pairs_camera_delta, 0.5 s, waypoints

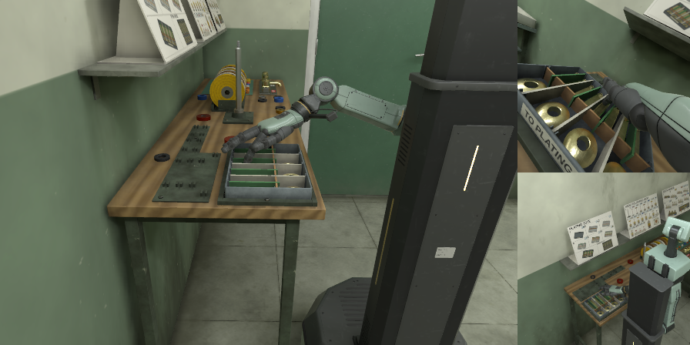R 25 -22 982, -23 94 25, -91 -11 -39, 12, tips 69 124 88, 33 125 148, 6 184 122, -23 174 117. Base. Camera 407, 2 -90 -43

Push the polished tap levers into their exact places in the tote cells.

position x=+7 y=+9 z=+21 rotation rx=+0.0 ry=+0.0 rz=+0.1 grip=-1 thumb thumb_x=+0 thumb_y=+0 thumb_z=+0 ring ring_x=+0 ring_y=-1 ring_z=+0 | base forward=+0 left=+0 turn_left=+0.0
